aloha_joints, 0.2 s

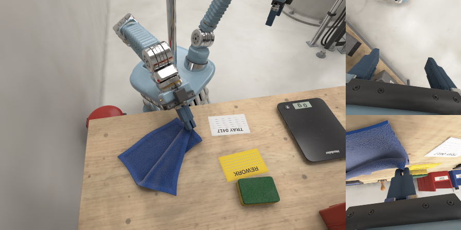R joints 3 -16 -15 87 -20 50 -4, 436 -525 955, 72 -27 -64, 35 93 0, 4. L joints -23 11 2 63 -20 113 18, 425 202 947, 0 0 -100, 0 100 0, 94. Torso joints 252. Camera 593 -801 1477, -35 44 -83, 80 60 -3
[-0.397, 0.200, 0.037, 1.097, -0.353, 1.975, 0.315, 1.00, 0.053, -0.271, -0.270, 1.520, -0.354, 0.875, -0.073, 0.04, 0.252]

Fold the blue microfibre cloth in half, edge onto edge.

[-0.397, 0.200, 0.037, 1.097, -0.353, 1.975, 0.315, 1.00, 0.051, -0.274, -0.274, 1.521, -0.351, 0.876, -0.078, 0.00, 0.252]
